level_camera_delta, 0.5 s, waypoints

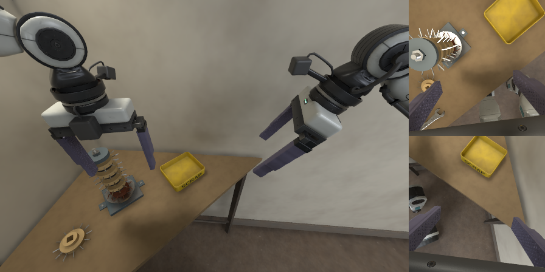R 153 276 274, -39 91 16, 37 0 93, 128. L -199 287 233, 0 100 0, 99 0 14, 128. Base. Camera 506, 0 64 77, 100 0 0

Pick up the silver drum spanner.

R500500500501498500500 L500500500500500500500 B500500675
